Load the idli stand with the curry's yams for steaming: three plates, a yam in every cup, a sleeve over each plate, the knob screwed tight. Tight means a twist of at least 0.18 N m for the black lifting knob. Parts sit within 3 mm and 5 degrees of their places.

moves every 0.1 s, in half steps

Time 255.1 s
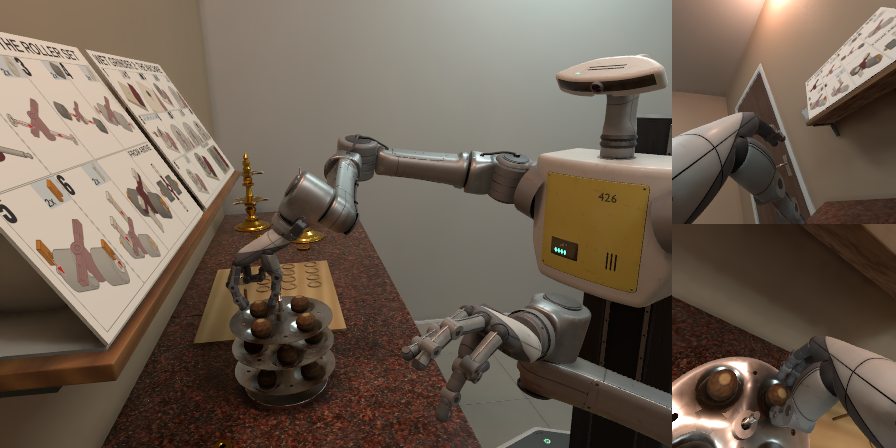C516 R457598464499600493401500511039t514523634i526578635m507579636r489543571e513541551 L523580365423546455528587541104t509510633i525389635m507387636r489456571e641607356

R496462523502502499500t500508499i499496500m500496499r500500498
R490476547t500501500i499500500m500499500r500500501
R481494574502504499500i499500500r500500501e510494548
R473508602502506499500i500501500e515498567
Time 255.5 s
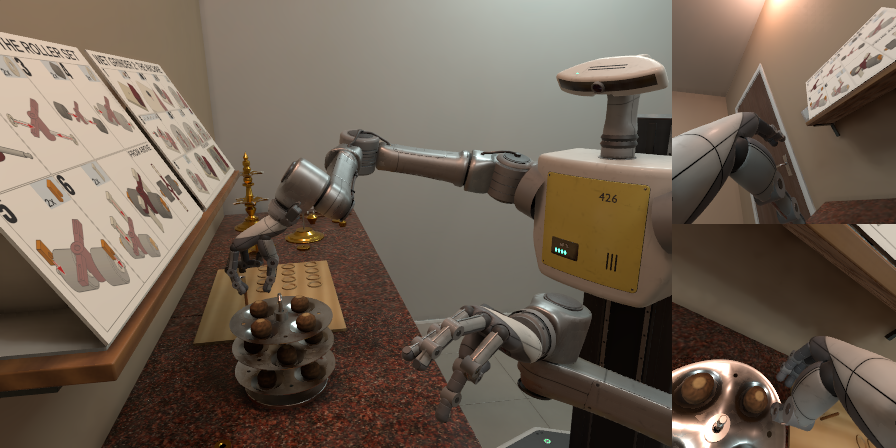C516 R455593473499600494401500512033t515527634i525576635m507576635r489543571e515538557 L523580365423546455528587542104t509510633i525389635m507387636r489456571e641607356

R467510617502506499500e518504576
R467514626502506499500e522508580
R465516629502506499500e525506576
R466518631502506499500e527506571
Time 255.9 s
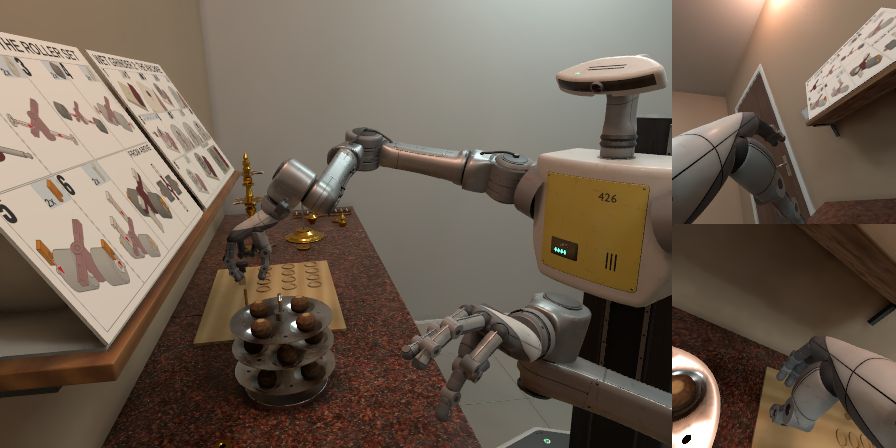C516 R448596498500600495401500517034t514525634i525576635m507576635r489543571e520538574 L523580366423546455528587541104t509510633i525389635m507387636r489456571e641607356

R466520631502506499500e530506568
R465520629503506501500e529506560
R467522626503506501500e529504553
R467524626503506501500
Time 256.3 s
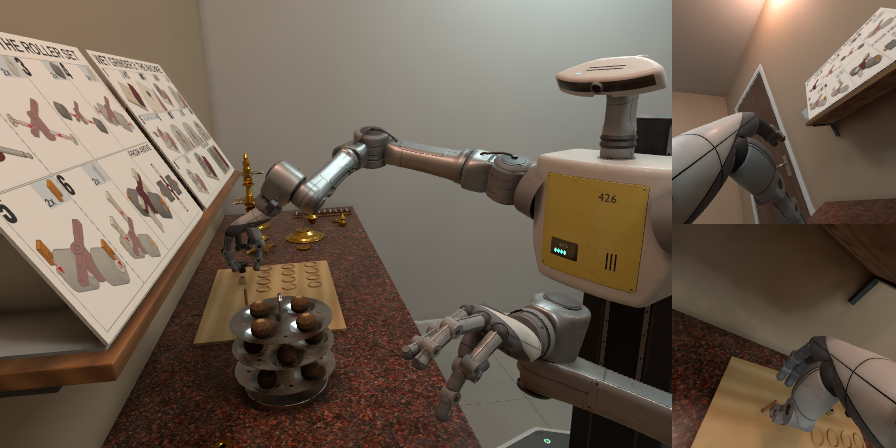C516 R440600524500600497402500521034t514525634i525576635m507576636r489543571e526539588 L523580366423546455528587541104t509510633i525389635m507387636r489456571e640607356

R467526628502508499500
R467528626502508499500
R466528624503506501500
R468530623503506501500
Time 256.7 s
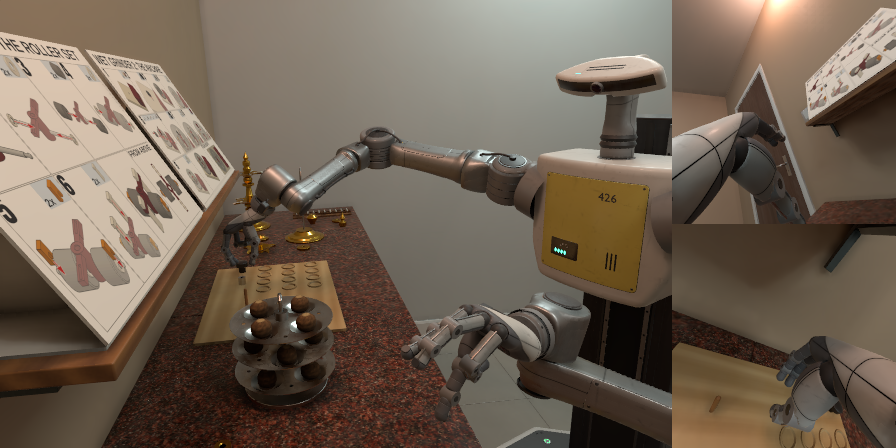C516 R433607551500600498403501525035t514525634i525576635m507576636r489543571e531541596 L522580366423546455528587541104t509510633i525389635m507387636r489456571e640607356

R468530623503506501500e508510514
R470532618503506501500e503510507
R472532607503506501500
R480540582503504501500
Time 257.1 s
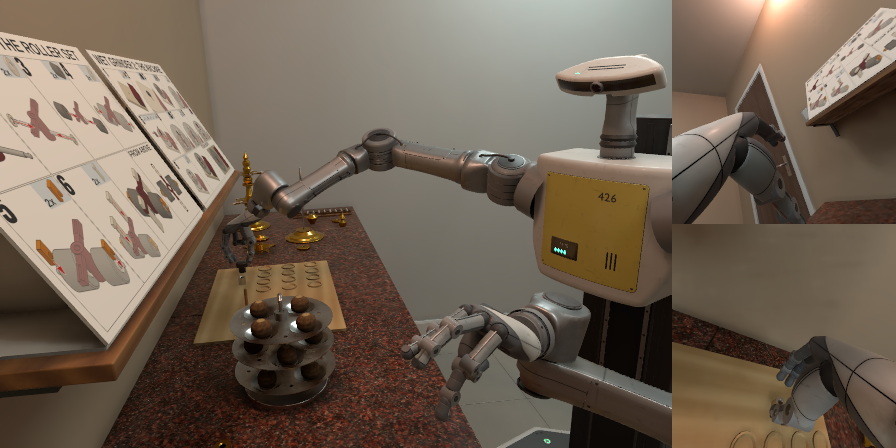C516 R426614575501600499404501529035t514525634i525576635m507576636r489543571e533543599 L523580366423546455528587541104t509510633i525389635m507387636r489456571e641607356

R486546554503502501500
R495542527503502501500
R499530509
R503512501
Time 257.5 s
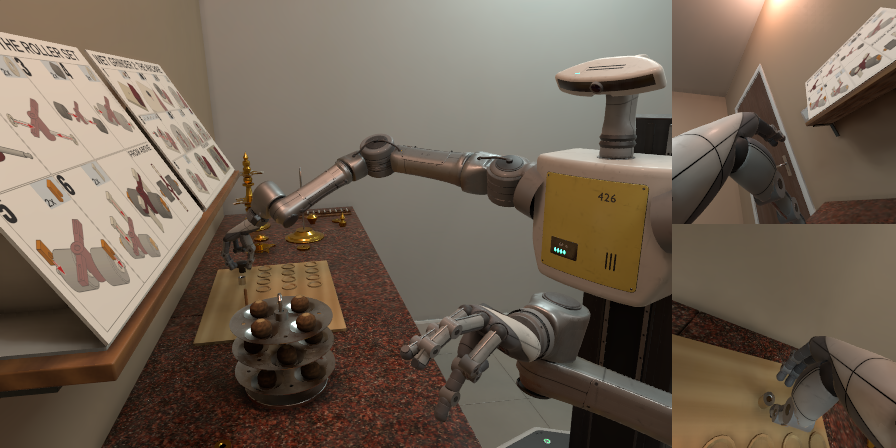C516 R424622583501600500405501530035t514525634i525576635m507576636r489543571e532548599 L522580366423546455528587541104t509510633i525389635m507387636r489456571e641607356

hold
hold
hold
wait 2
R503496497
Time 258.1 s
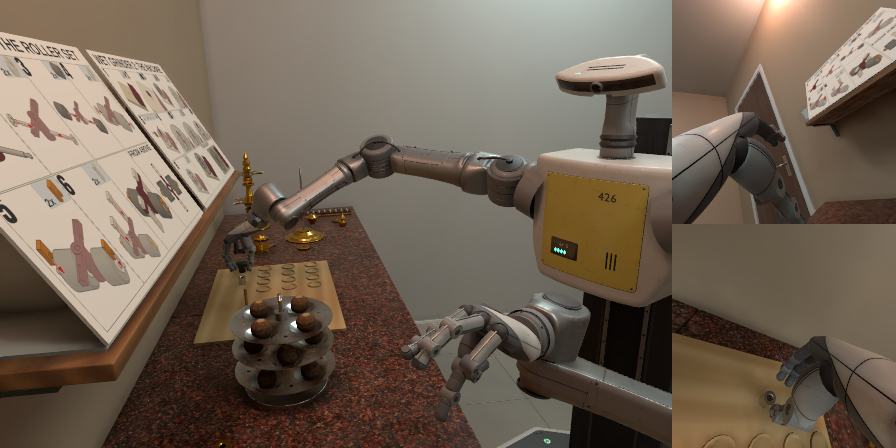C516 R424623583500600500405500531035t514525634i525576635m507576636r489543571e532548599 L522580366423546455528587541104t509510633i525389635m507387636r489456571e641607356

R502496495
hold
hold
hold
R504504499
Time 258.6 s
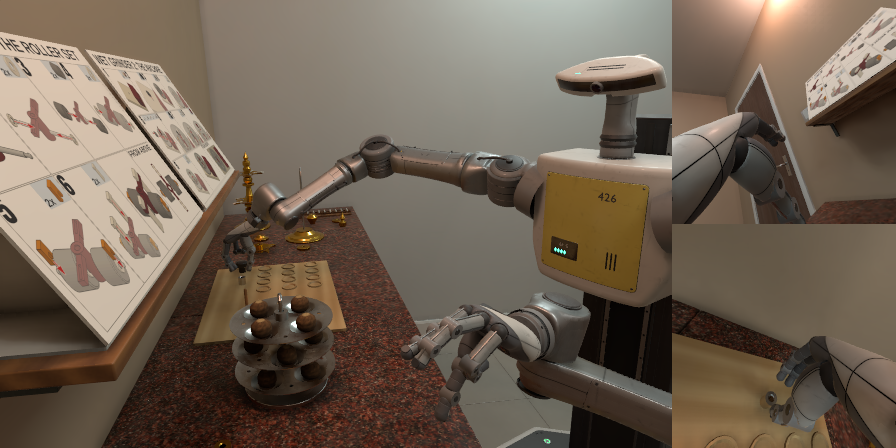C516 R424623582500600500405500531035t514525634i525576635m507576636r489543571e532548599 L522580366423546455528587541104t509510633i525389635m507387636r489456571e641607356

R503514497t500501500i500499500m500498500
R503526497t501505500i500495500m500495500
R503534497m500494500
R504532499t501504500i500495500m500494500
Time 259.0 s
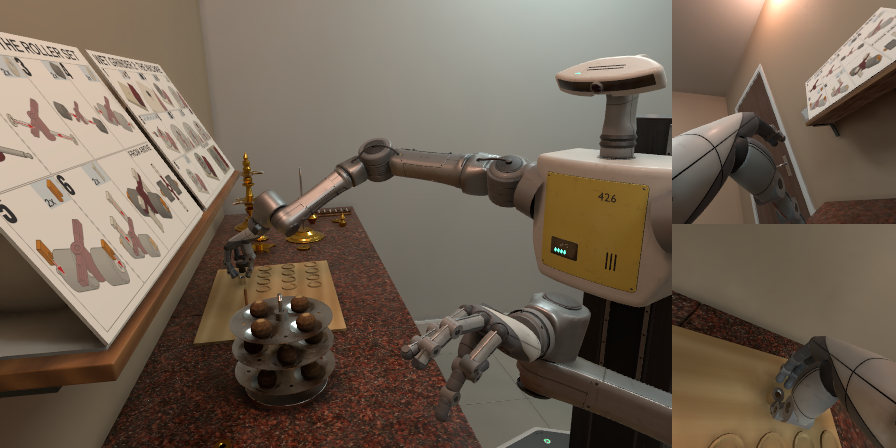C516 R424629582501600500405500531025t515530634i525572635m507571636r489543571e531550598 L522580366423546455528587541104t509510633i525389635m507387636r489456571e641607356

R504522499t501503500i500495500m500494500
R504508499t501503500i500495500m500494500
Rt501503500i500495500m500494500
Rt501503500i500495500m500494499
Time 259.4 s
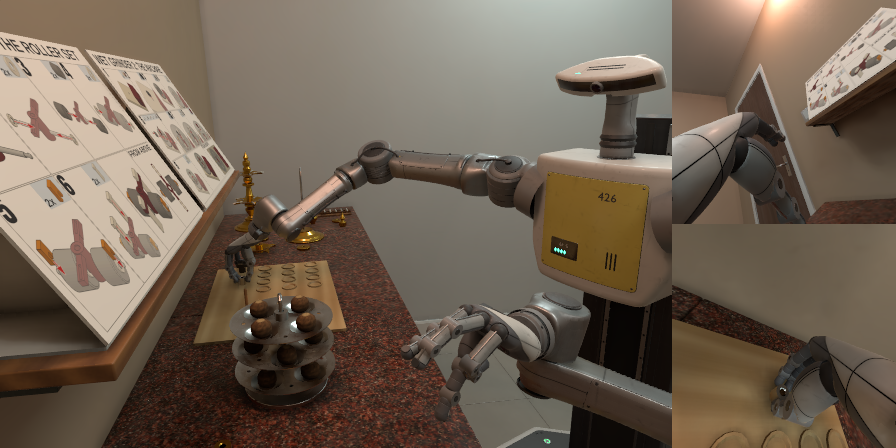C516 R424631582500600500405500531017t515532634i525566636m507565636r489543571e531552598 L522580366423546455528587541104t509510633i525389635m507387636r489456571e641607356

Rt500499500i500495500m500500499
Rt500502500i500499500m499498499
Rt501508498i500498499m499496498r500500498
Rt501512497i499497498m499494498r500500497
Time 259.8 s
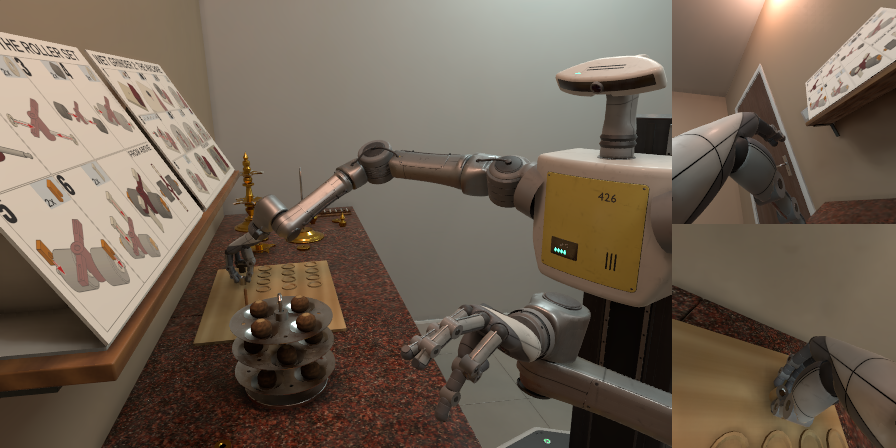C516 R424631582500600500405500531016t516532634i526565636m506563635r489544570e531552598 L522580366423546455528587541104t509510633i525389635m507387636r489456571e641607356

Rt501510497r500500497
Rt501510498i499496499r500500497
Rt501509498r500500497
Rt501509498i499495499r500500497
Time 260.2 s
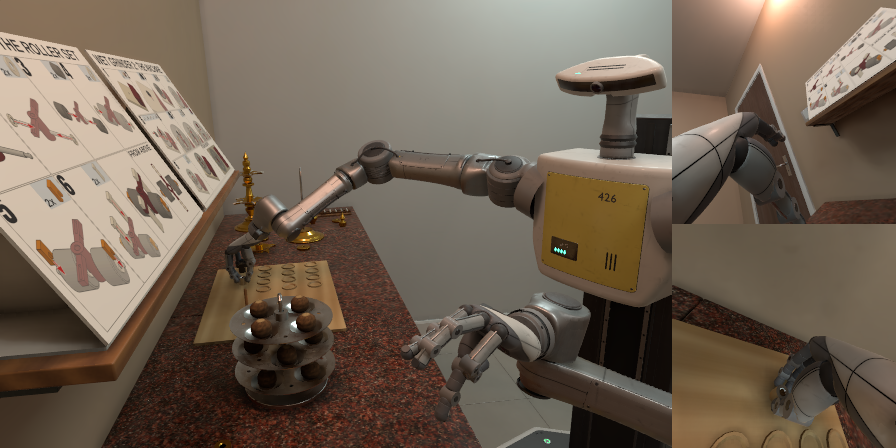C516 R424631582500600500405500531015t516533634i525565636m506563635r489544566e531552598 L522580366423546455528587541104t509510633i525389635m507387636r489456571e641607356

R502486499t500509497r500500497
R504472499t500509497r500501497
R507450491498498501500t500509497r500501497
R510436477498496501500t500509498r500501497
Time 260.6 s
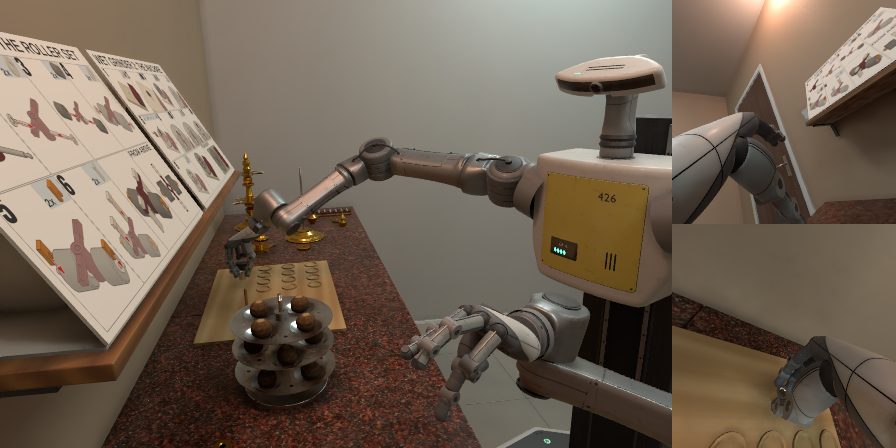C516 R425625581500600500405500530015t516533634i525565636m506563635r489545563e532550599 L522580366423546455528587541104t509510633i525389635m507387636r489456571e641607356

R519432448500490500500t500509498r500501498e507468502
R530440422502486499500t500509498e504470499
R538444398500482500500t500510498r500502499e503472497
R544444385500480500500t500511497i500494498m500494498
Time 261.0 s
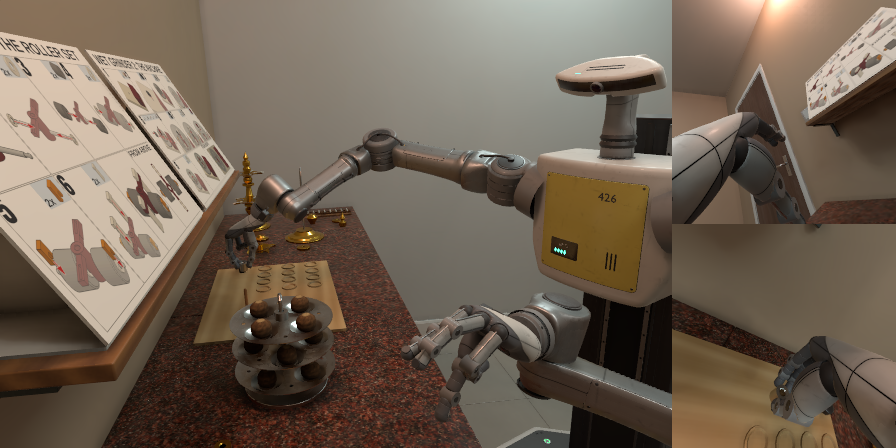C516 R431613564500600500402500520015t516533634i525565636m506563635r489546561e534543600 L522580366423546455528587541104t509510633i525389635m507387636r489456571e641607356

R547444382500480500500t500512497
R546444380499478498500t500513496m500493497
R546446378499478498500t500513496
R547446375499478498500t500513496i498494498e480486469
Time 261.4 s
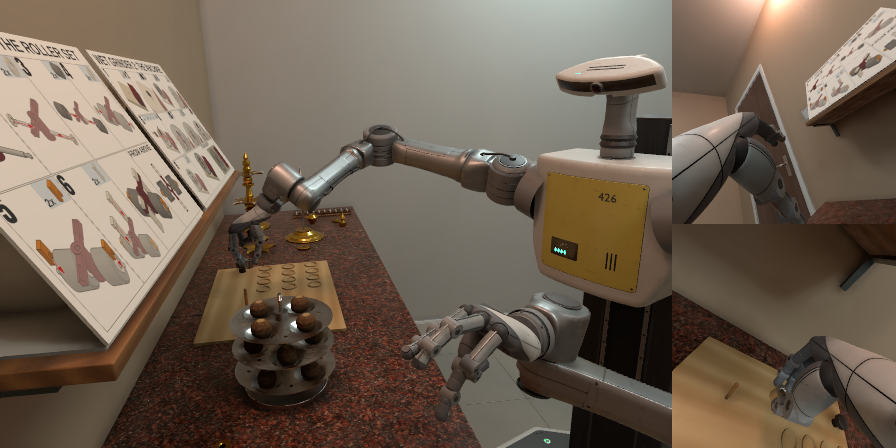C516 R440603540500600501400500505014t516534634i526564635m506563635r489547560e533540598 L522580366423546455528587541104t509510633i525389635m507387636r489456571e640607356

R548448377499478498500t500512497e478482464
R548448377499478498500t500512497e473484457
R546452378498478501500t500512497e472488453
R545452376498478501500t500513497e469488447
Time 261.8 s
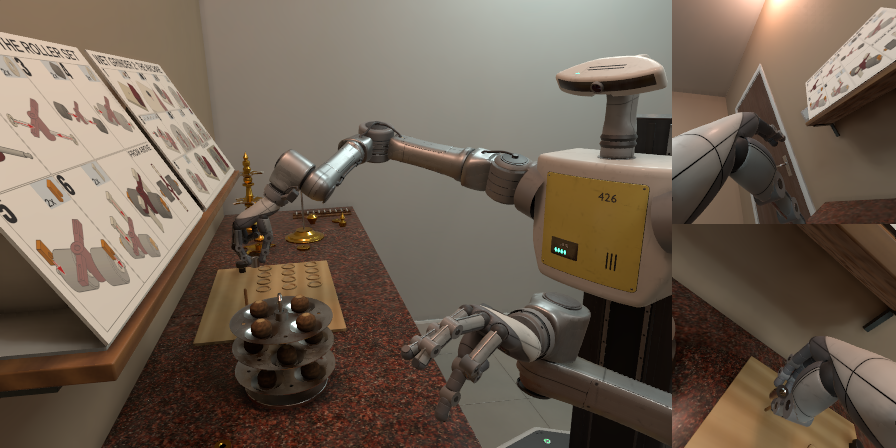C516 R448593515499600500401499490014t516533634i525564635m506563635r489547560e529536591 L522580366423546455528587541104t509510633i525389635m507387636r489456571e640607356

R546454378500478500500t500513497e470486443
R548454377499478498500t500511497i499495498m500494498
R548458377499478498500t499509497m500495498
R548458377500478500500t499509497
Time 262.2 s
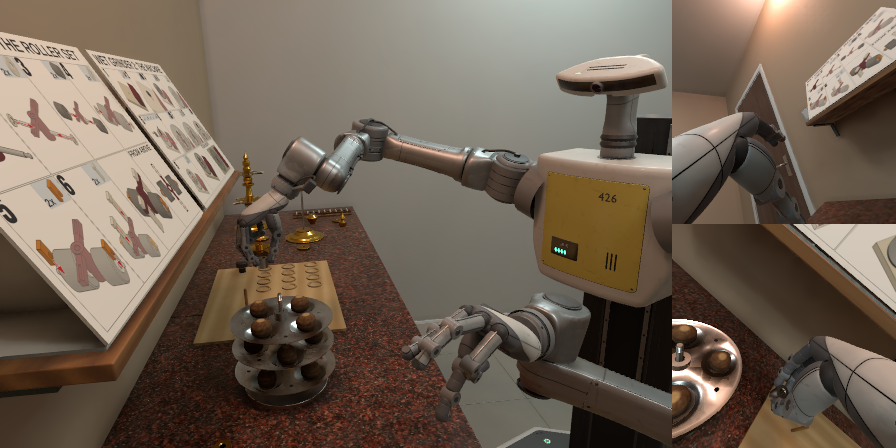C516 R458584489500600500403500474015t516533634i525564635m506563636r489547560e523533579 L523580366423546455528587541104t509510633i525389635m507387636r489456571e640607356

R548460377500478500500t499509498i499496499
R548462377500478500500t499509498e474484416
R544466389498480501500t499509498e480484420
R539472404498482501500t499509498e485486427
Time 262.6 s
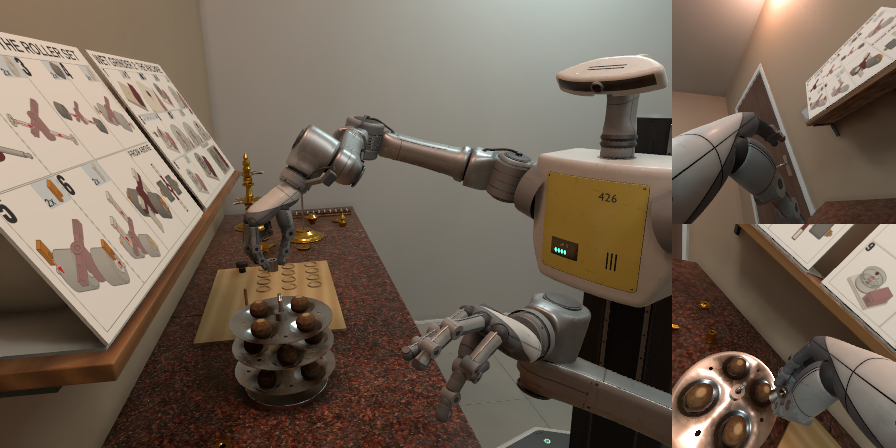C516 R466577465500600500408500460015t516533634i525564635m506563635r489547560e518530563 L523580365423546455528587542104t509510633i525389635m507387636r489456571e640607356

R529494429500488500500t499510497e487502443
R519514450500492500500t499509497e488512457
R512528474t499509498e491516478
R505526490498498501500t499509498e495514491
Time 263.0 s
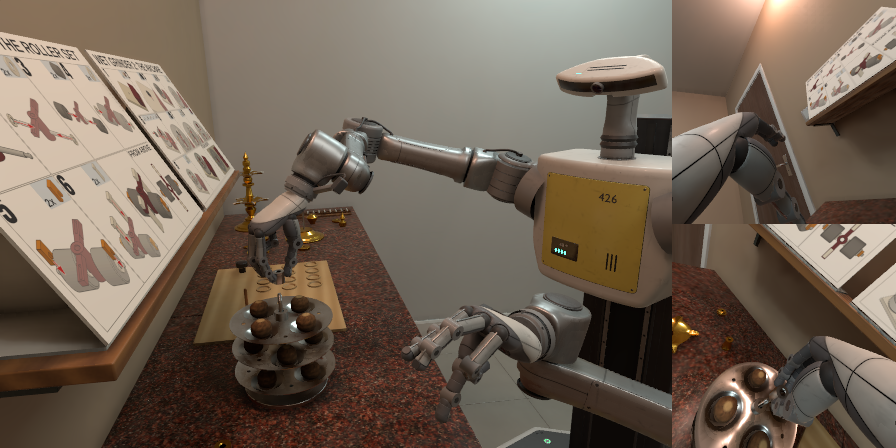C516 R470580456500600501410500456015t516533634i525564635m506563635r489547560e516531555 L523580365423546455528587542104t509510633i525389635m507387636r489456571e640607356

R504514499498498501500t499509498e496510495
R503504501t499509498e497508497
Rt499509498
Rt499509498
Rt499509497
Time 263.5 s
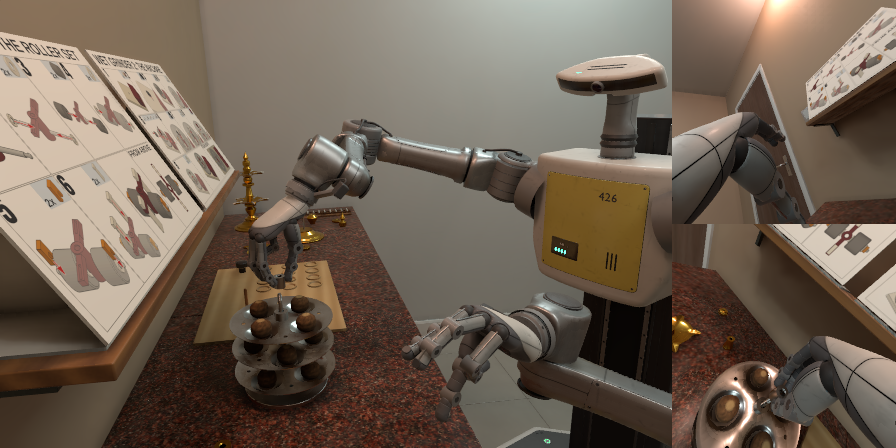C516 R470582456500600500411500455015t516533634i525564635m506563635r489547560e516532555 L523580365423546455528587541104t509510633i525389635m507387636r489456571e641607356

Rt499509497
R501498504t499509498
Rt498509498
Rt498509498
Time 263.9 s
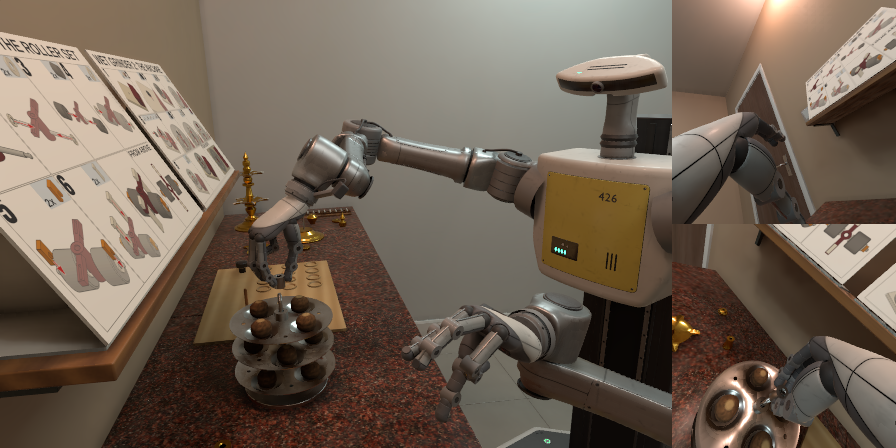C516 R470582456500600500411500455015t516533634i525564635m506563635r489547560e516532555 L523580365423546455528587541104t509510633i525389635m507387636r489456571e641607356

Rt498509498
Rt498509498
Rt498509498
R503504501t498509497
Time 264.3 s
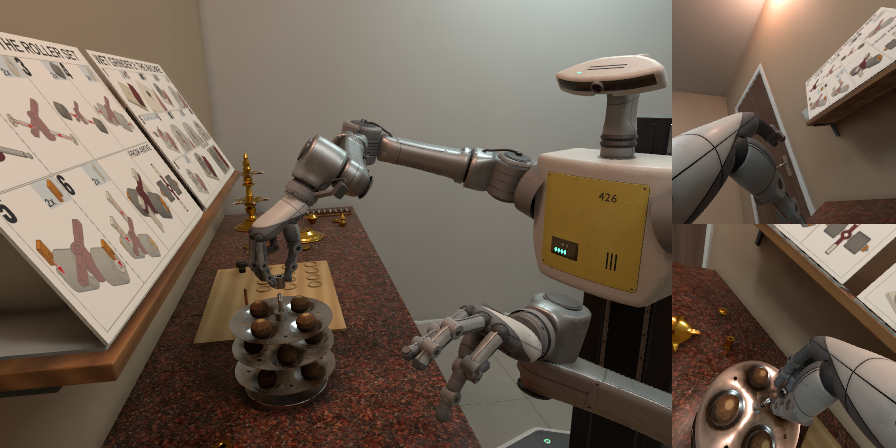C516 R470582456500600500411500455015t516533634i525564635m506563635r489547560e516532555 L523580365423546455528587541104t509510633i525389635m507387636r489456571e641607356

R500512500t498509497
R498520501501500502500t498509497
R498522501t498509498
R503526501500500500500t498509498
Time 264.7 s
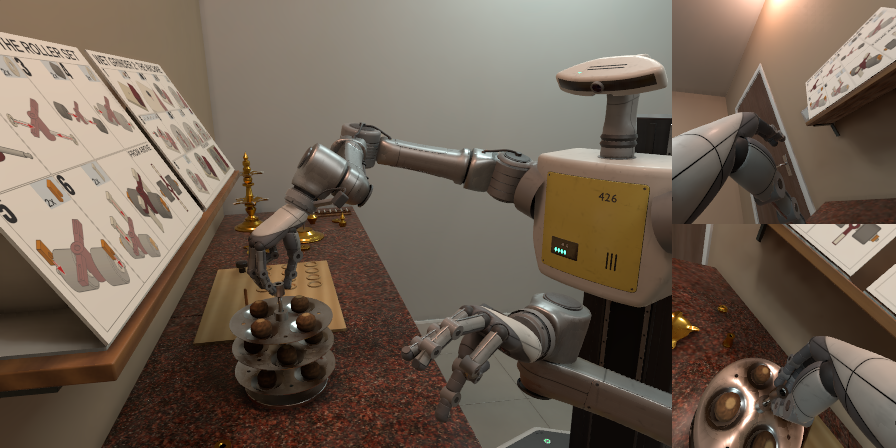C516 R469586456499600500411499455015t516533634i525564635m506563635r489547560e515534555 L523580365423546455528587541104t509510633i525389635m507387636r489456571e641607356

R503534501t498509498
R501536502499500498500t498509498
R501532502t498509498
R503518501t498509498
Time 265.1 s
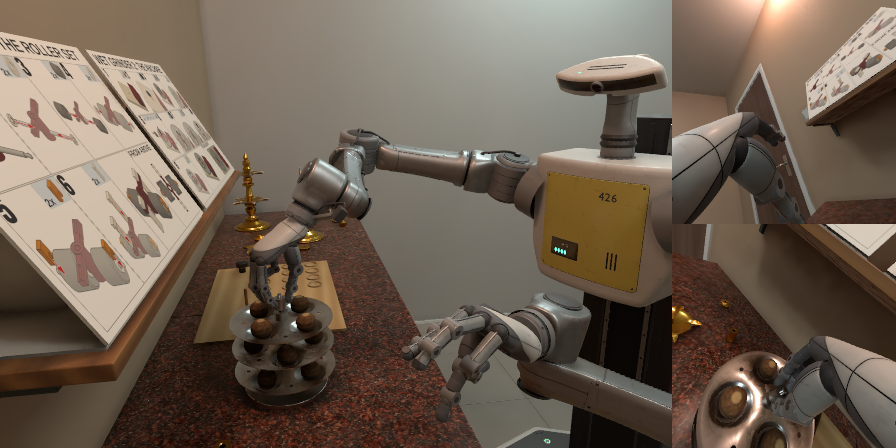C516 R469593456500600500411500455015t516533634i525564635m506563635r489547560e514538555 L523580365423546455528587541104t509510633i525389635m507387636r489456571e641607356

R503508501t498509498
Rt499505499i500498499m500497499
R501500502t500500499i500500501m500499500
Rt500499500i500501500m500501500
